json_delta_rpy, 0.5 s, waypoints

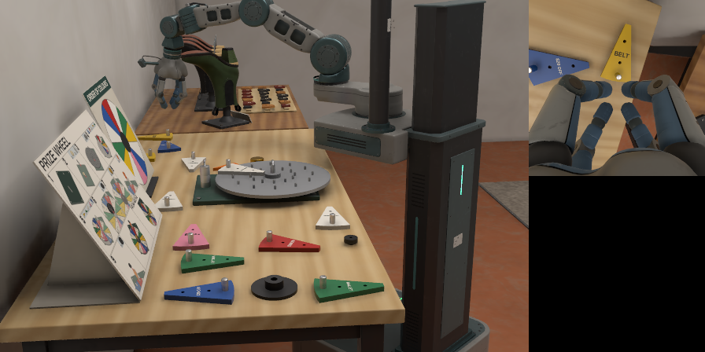R 728 276 130, 21 2 -98, 30 -95 5, 25, tips 0 -22 157, 22 0 157, 0 22 158, -22 0 157. Base. Camera -1088 1562 552, 69 -66 -30, -69 -72 -3

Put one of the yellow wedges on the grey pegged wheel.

{"arm": {"position": {"x": 22.4, "y": -5.7, "z": -56.6}, "rotation": {"roll": 3.5, "pitch": -1.3, "yaw": -13.0}, "thumb": {"thumb_x": 0.0, "thumb_y": 0.1, "thumb_z": 0.1}, "index": {"index_x": 0.1, "index_y": 0.0, "index_z": 0.0}, "middle": {"middle_x": 0.0, "middle_y": 0.6, "middle_z": 0.1}, "ring": {"ring_x": -0.8, "ring_y": 0.0, "ring_z": -0.3}}, "base": {"forward": 0.1, "left": 0.0, "turn_left": 0.0}}
